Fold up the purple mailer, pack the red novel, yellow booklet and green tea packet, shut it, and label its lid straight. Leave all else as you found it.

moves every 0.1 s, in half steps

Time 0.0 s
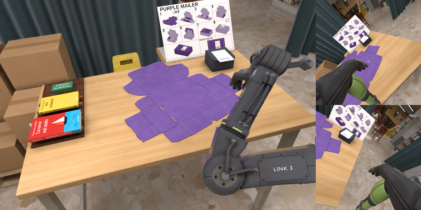C540 R650618430500600500497500600096t515488623i521606624m504606625r487607622l472604602e727582407 L568628403500600500503500400096t515512623i521394624m504394625r487393622l472396602e530624330

R502498500 L502498500
Lt507496501i500497499m500499500
Lt537474501i501491496m500491499r500496499
Lt558443487i503475486m500478495r499487495l497496497
Lt550418467i505470479m500461483r497472485l494491493
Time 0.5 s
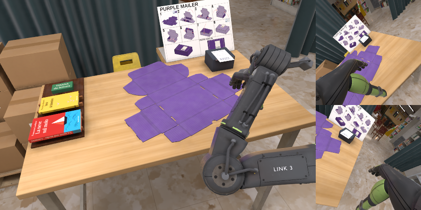C540 R650618430501600500497500600096t515488623i521606624m504606625r487607622l472604602e727582407 L568628403500600500503500400089t553488623i522385620m504383624r487388620l471395602e530624330

Lt509413453i504473478m500465479r496470480l490484486
Lt485439464i503484485r496479484l491484485
Lt480469481m501491491r498490491l494489489
Lt487489494r499495495l497495494
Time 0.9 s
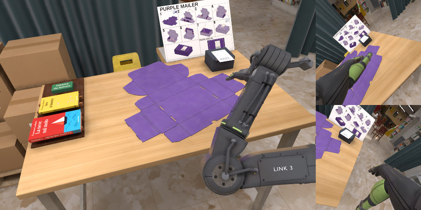C540 R650618430501600500497500600096t515488623i521606624m504606625r487607622l472604602e727582407 L568628403500600500503500400032t563401576i526358599m504348603r483357600l462380589e530624330

Lt492496498l498497496
Rt507504501i500503499m500501500 Li500499498l499497497
Rt537527501i501509496m500509499r500504499
Rt558557487i503525486m500522495r499513495l497504497
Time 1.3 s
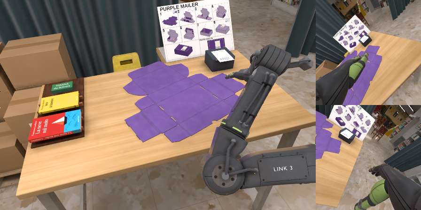C540 R650618430501600500497500600096t528495625i521609623m504609625r487608621l472604602e727582407 L568628403500600500503500400029t555396574i527358599m505346602r482355597l460377585e530624330

Rt550581467i505530479m500538483r497528485l494509493 Lt500499500i500500499l500501500
Rt509587453i504527478m500535479r496531480l490516486 Li500500499l500501501
Rt485560464i503516485r496521484l491516485
Rm501509491r498511489l494511489 Li500499499
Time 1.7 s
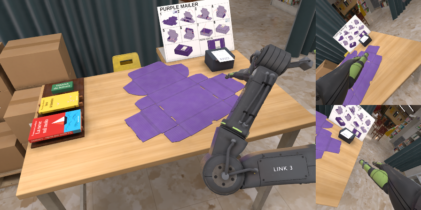C540 R650618430501600500497500600037t570592581i526639603m504650605r483641602l463617592e727582407 L568628403500600500503500400027t555396574i526361602m505346602r482355597l460377585e530624330

Rt490510495l497505494 Lt501500500i500496495
Rt494504498l499503496
Rt494503500i500501498l499503497 B500503501
Rt496502499l499502497 Li501497496 B500510505
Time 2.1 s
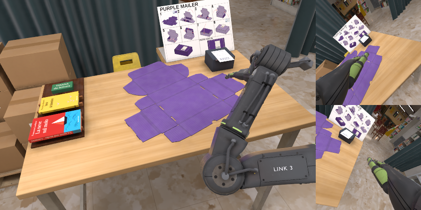C540 R650618430500600500497500600030t557602575i527643598m505653602r483645597l461622587e727582407 L568628402500600500503500400028t557396574i526360601m505346602r482355597l460377585e530624330

Lt498500500 B500521510
Ri500500499 Lt499500500 B500532515
Ri500500499 B500540518
Li500497496 B500548522
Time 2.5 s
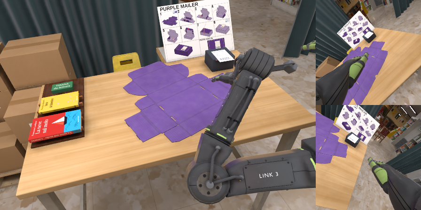C540 R634618429500600500493500600028t555603575i526640602m505653602r483645597l460623585e711582409 L553628398499600500507500400028t555396574i527360601m505346602r482355597l460377585e518625324

Ri500501499 B500553525
Ri501504495 B500556526
B499558527
R504498498 B499558527
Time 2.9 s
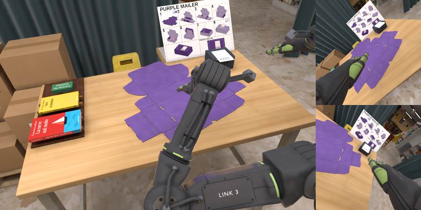C540 R601618425501600500485500599028t556603575i527640601m505653602r483645597l460623585e680582411 L523628388500600500514500401028t556396574i526360601m505346602r482355597l460377585e494625311

Ri500503496 B500555526
B500551524
B500545521
B500538517
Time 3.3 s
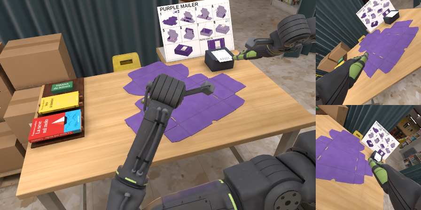C540 R572618419501600500478500598028t556603575i526640601m505653602r483645597l460623585e652582411 L496628376500600500522500402028t556396574i526359601m505346602r482355597l460377585e474624298

B500529513
B500518508
B500507504
hold
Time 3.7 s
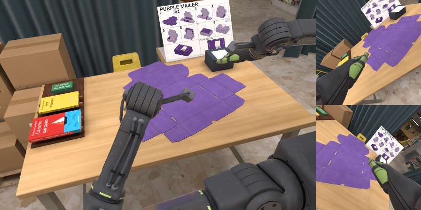C540 R560618416501600500475500597028t556603575i526640601m505653602r483645597l460623585e641582410 L486628371500600500524500403028t556396574i526359601m505346602r482355597l460377585e465624292

hold
hold
hold
hold
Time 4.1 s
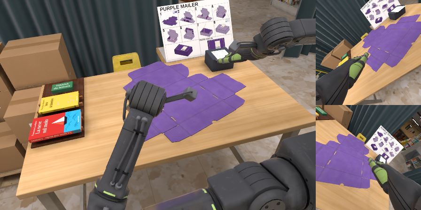C540 R561618416500600500475500597028t556603575i526640601m505653602r483645597l460623585e641582410 L487628371500600500524500403028t556396574i526359601m505346602r482355597l460377585e466624292

hold
hold
hold
hold
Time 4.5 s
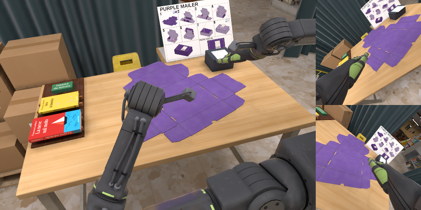C540 R561618416501600500475500597028t556603575i526640601m505653602r483645597l460623585e641582410 L487628371500600500524500403028t556396574i526359601m505346602r482355597l460377585e466624292

hold
R502508500e498508500 L502508500e500512500
R502522500e498524500 L502522500e500526500
R502536500e498538500 L502534500e500540498
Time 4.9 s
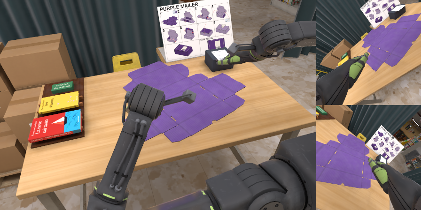C540 R561620416501600500475500597028t556603575i526640601m505653602r483645597l460623585e641584410 L487630371500600500524500403028t556396574i526359601m505346602r482355597l460377585e466627292

R502538500e498540498 L502538500e500542500
R502530500e498532498 L502530500e500534500
Re498516498
R502500500
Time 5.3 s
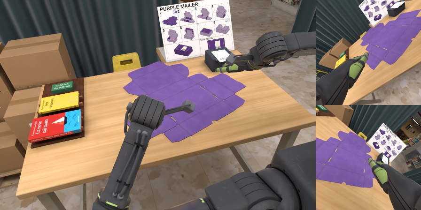C540 R561627416501600500475500597028t556603575i526641601m505653602r483645597l460623585e641591410 L487637371500600500524500403028t556396574i526359601m505346602r482355597l460377585e466633292

hold
L502500500
hold
hold
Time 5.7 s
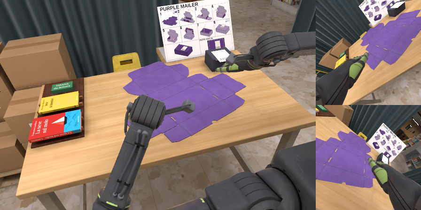C540 R561627416501600500475500597028t556603575i526641601m505653602r483645597l460623585e641591410 L487637371500600500524500403028t556396574i526359600m505346602r482355597l460377585e466633292

hold
L500500502
L498502504500498498500
L497504506500498496500
L495504509502498496500e501514506
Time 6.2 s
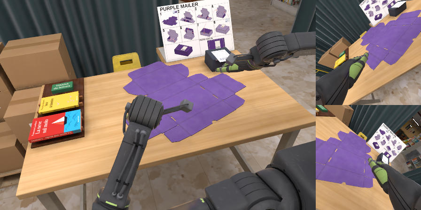C540 R561627416501600500475500597028t556603575i526641601m505653602r483645597l460623585e641591410 L486638372502600499525499403028t556396574i526359600m505346602r482355597l460377585e466634292

L495506513502496496500e499518510
L494510517502496496500e499518510
L492512519499496494500e499514510
L494514521499496494500e499514512
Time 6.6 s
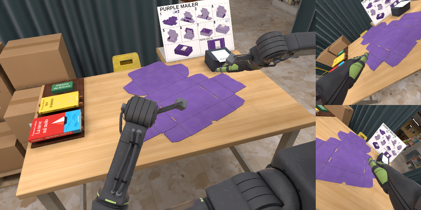C540 R561627416501600500475500597028t556603575i526641601m505653602r483645597l460623585e641591410 L484640376506600500528498404028t556396574i526359600m505346602r482355597l460377585e466636295

L494514523501496494500e500520516
L495518527501496494500e500522520
L495518531499496494500e499518524
L499518532499498494500e499516526
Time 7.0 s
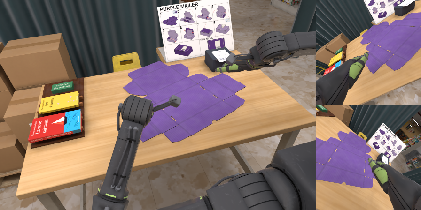C540 R561627416501600500475500597028t556603575i526641600m505653602r483645597l460623585e641591410 L482645381510599500531497405028t556396574i526359600m505346602r482355597l460377585e465640299

L502518534500498496500e499516528
L502518538e499514532
L504518540498500498500e497510532
L506518540e500508536
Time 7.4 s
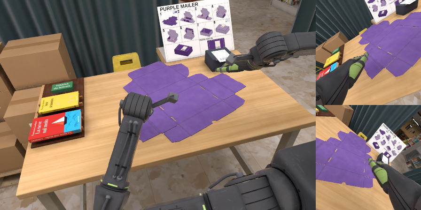C540 R561627416501600500475500597028t556603575i526641600m505653602r483645597l460623585e641591410 L482650389513599498532494405028t556396574i526359600m505346602r482355597l460377585e465642305

L508516537498500500500e500506534
L508514537498500502500e500500534
L508512537498500504500e499496532
L510508535499502506500e499490530
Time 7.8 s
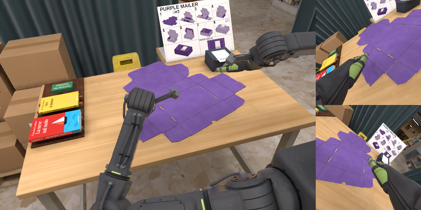C540 R561627416501600500475500597028t556603575i526641600m505653602r483645597l460623585e641591410 L483653397511599497532493406028t556396574i526359600m505346602r482355597l460377585e465642313

L509508531499502506500e499488524
L507508527499500506500e501488526
L505504526499500506500e501490524
L505502524499502506500e500488522
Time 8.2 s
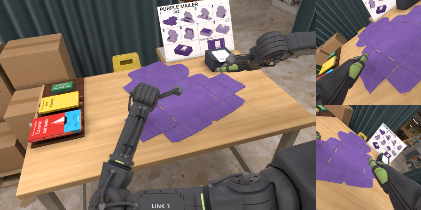C540 R561627416501600500475500597028t556603575i526641600m505653602r483645597l460623585e641591410 L484655403506600495532493405028t556396574i526359600m505346602r482355597l460377585e465640319

L504502518499502506500e500484516
L503500514499500506500e499486512
L503498510e499488506
L503498508500500504500
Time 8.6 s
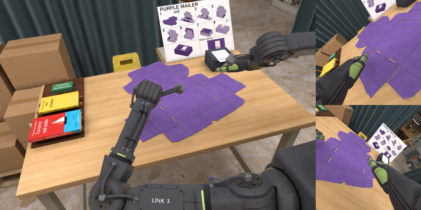C540 R561627416501600500475500597028t556603575i526641600m505653602r483645597l460623585e641591410 L484656406503600493532493405029t556396574i526359600m505346602r482355597l460377585e465637322

hold
hold
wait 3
L504494498
hold
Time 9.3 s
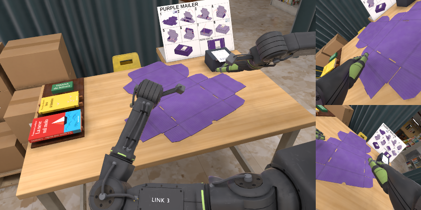C540 R561627416501600500475500597029t556603575i526641600m505653602r483645597l460623585e641591410 L484656406502600493532493405029t556396574i526359600m505346602r482355597l460377585e465637323

hold
hold
hold
R500500496498500502500
R495504490494500505500
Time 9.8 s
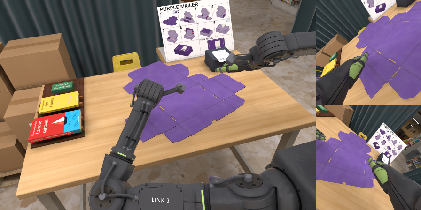C540 R560627416500600499475501597029t556603575i526641600m505653602r483645597l460623585e641591410 L484655406502600494532493405029t556396574i526359600m505346602r482355597l460377585e465637323

R491510487489500509500e502502502
R486514481483502514500e504502502
R481516476480502518500e504506504
R475518468474504521500e502508504
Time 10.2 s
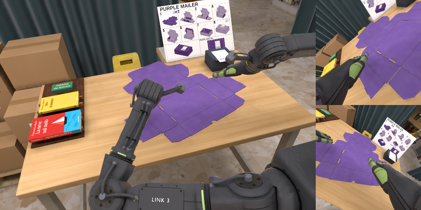C540 R556631411489598486476511596029t556603575i526641600m505653602r483645597l460623585e642592411 L484655406502600493532493405029t556396574i526359600m505346602r482355597l460377585e465637323

R470518463466506524500e505510506
R467516457461508526500e507510505
R465512451457510529500e509512507 Li500500499
R462508446449514532500e509516507
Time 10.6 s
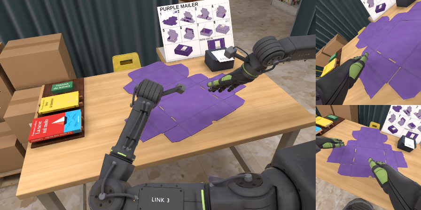C540 R547634400469586459477535591029t556603575i526641600m505653602r483645597l460623585e643594412 L484655406502600493532493405028t556396574i526360601m505346602r482355597l460377585e465637323

R460500444443518532500e509518507
R458490446435522533500e511518507 Li500499499
R459478450429528534500e513518509 Li501496495
R459466456423534532500e513520509
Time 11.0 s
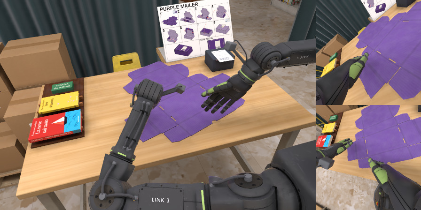C540 R537630388441547434480571568029t556603575i526641600m505653602r483645597l460623585e645598414 L484655406502600494532493405028t556396574i526360601m505346602r482355597l460377585e465637323

R457450470411542532500e511524509
R453432493396550529500e509526509 L504498498i500497496
R452418521384558526500i500502497e505524508
R459416547374560521500e507526507
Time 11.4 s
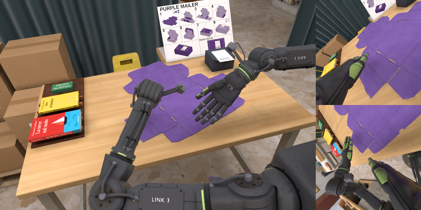C540 R525613389414483452477597506029t556603575i526641600m505653602r483645597l460623585e647603415 L484656406502600493532493405028t556396574i526360601m505346602r482355597l460377585e465637323

R467424572369558520500i500500499e507528507
R478434595365556520500e505528508
R490450618361556521500i500500499
R504472632360554523500i501504495
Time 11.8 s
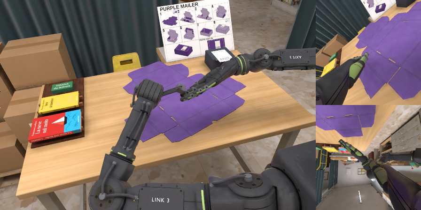C540 R520600414413458526452558435027t556603575i526638603m505653602r483645597l460623585e649608417 L484655406502600494532493405028t556396574i526360601m505346602r482355597l460377585e465637323

R517494643358552527500
R529518646360552531500e505530506
R541540644363552533500
R554538627379552537500
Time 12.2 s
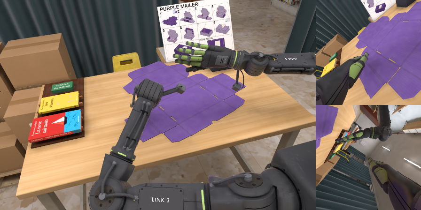C540 R528607447441501581422473444028t556603575i527640601m505653602r483645597l460623585e650614418 L484655406502600493532493405028t556396574i526360601m505346602r482355597l460377585e465637323

R565512604403554538500
R575490583421554534500i500503496e510512501
R579494562430548525500e510508501
R579512546433544517500e510504499
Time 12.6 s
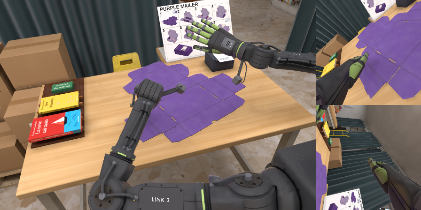C540 R544609465469543585422437503028t556603575i526640601m505653602r483645597l460623585e653618418 L484655406502600494532493405028t556396574i526360601m505346602r482355597l460377585e465637323

R576526530435540513500e510504499
R570542515435538509500e504512502
R563566509431538509500e500514502
R557590506430538507500e500516500
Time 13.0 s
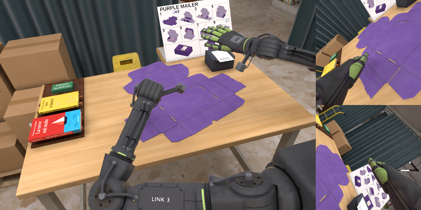C540 R559624467486579560435447554028t556603575i526640601m505653602r483645597l460623585e655620418 L484656406502600494532493405028t556396574i526360601m505346602r482355597l460377585e465636323

R552592499434538505500e498516500 Le500504502
R549576487442538502500e498510500
R544566479450534501500 Le500496496
R540560478456530499500
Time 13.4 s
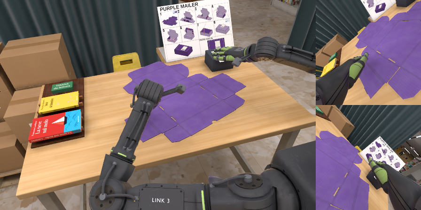C540 R569641463495597525455476586028t556603575i526640601m505653602r483645597l460623585e655623419 L484655406502600494532493405028t556396574i526360601m505346602r482355597l460377585e465638323

R534544478462526498500
R528538477470520497500
R522528480476516497500
R519518486482512498500
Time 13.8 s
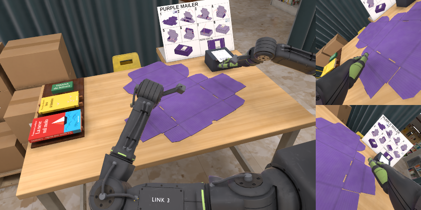C540 R574649458499600503468497595028t556603575i526640601m505653602r483645597l460623585e655625419 L484655406502600493532493405028t556396574i526360601m505346602r482355597l460377585e465637323

R511510491488508499500
R508502495
hold
R502498498
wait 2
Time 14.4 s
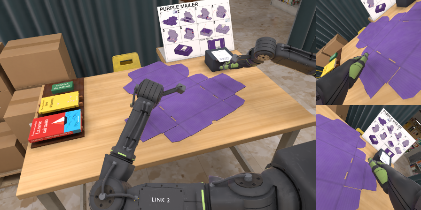C540 R575650457500600500470500595028t556603575i526641601m505653602r483645597l460623585e655626419 L484655406502600493532493405028t556396574i526360601m505346602r482355597l460377585e465637323

hold
hold
R504496498
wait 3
R479528530496500498500 L490516517498500498500
R454558561494500497500 L477536535496500498500
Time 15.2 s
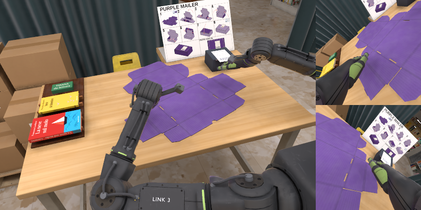C540 R572654461500600498470502595028t556603575i526641601m505653602r483645597l460623585e653626419 L482658409503600492532492405028t556396574i526359601m505346602r482355597l460377585e465638324

R445574570494498497500 L470548543494500499500
R452570563496498498500 L472544539494500499500
R467560548 L481538528
R481552530 L492534517500500500500
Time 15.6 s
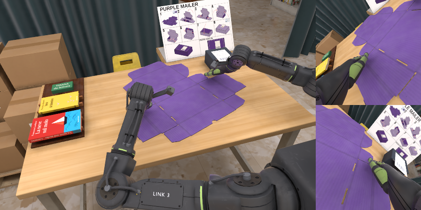C540 R563668474502600494469506595028t556603575i526641601m505653602r483645597l460623585e638631418 L477668416504599489531488406028t556396574i526359601m505346602r482355597l460377585e466642329

R491544513 L499532506500500500500
R498538502 L502530502
R499522488m500500501 L516516496
R502514478i501502497m500499502 L527508493i500497496
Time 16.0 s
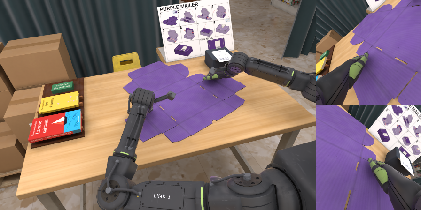C540 R562674474501600497469503595032t556603575i525644597m504656599r483645597l460623585e637635417 L478673416504599490532489406030t556396574i525358599m504345600r482355597l460377585e467644328

R509508469494498499500 L523504492496504500500i501498497
R522504461492494497500i502500499m500498503e534500502 L513502487496510498500i502498497
R537502448490488497500i502496503m500497503r500499502 L506500481494516499500i503499497m502503503
R548500439487486495500i503499499 L500498480494520499500i503499497m503503504
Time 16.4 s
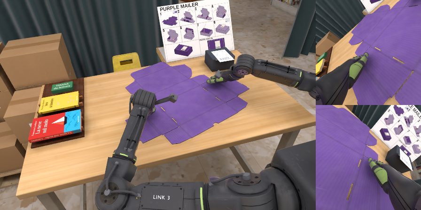C540 R567673465502600495465505593031t556603575i526644597m503656598r482647596l460623585e645636418 L479672414503599488525488404030t556396574i526357598m502344599r482355597l460377585e466643326

R553500434487484495500i502496503m501497504 L498498480492522499500i503499497m503504505
R553500432487482493500i501500498m502495506r500499501 L496498482492522499500i502499496m504504505
R553500432487482493500i501500497m502494507 L496498482492522499500
R551500432487482493500m503495506r500498502 L496498482494522499500m505505505
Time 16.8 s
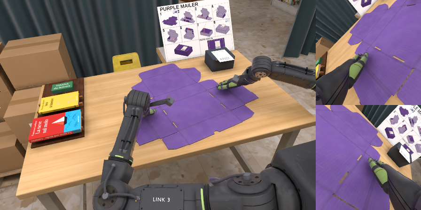C540 R578672452505599491454510588032t556603575i528644596m502656598r483646597l460623585e658637417 L478672410501599485511485402031t556396574i528357595m502344599r482355597l460377585e466642324

R547500435487484493500m503494507r499500500 L498498482494522499500i499500501
R545500435487484493500i499500499m504493508r499499501e545496491 L498498482492522499500i499499501m505506506
R542500441487486493500i499500502 L498498484492522499500i499501502m505505506
R537500448489486493500m505491509r500498502 L498498484492524499500
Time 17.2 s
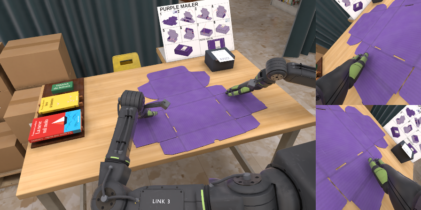C540 R587671440509599487447516583031t556603575i527644595m503656598r482645598l460623585e669637415 L476671407499599483497483402030t556396574i527356596m503345600r482355597l460377585e465641322

R529502455489488495500i499498504m505491510r500499500 L501500486492522501500m506506506
R524502463489490495500i499500501m505491510r500500499 L503500488494520501500m506506507
R516504476
R507506487m505490511 L505502493m507506507
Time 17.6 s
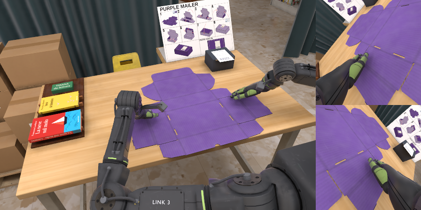C540 R591670435510598486443518580031t556603575i527644597m503656599r482644597l460623585e673637414 L475670406497598482488482402030t556396574i527357597m503346601r482355597l460377585e465640321

Rm506489511
Rm506489512
Rm506488512 Lm507506507 B499500500
Rm506488512 B491500500
Lm507506506 B476500499
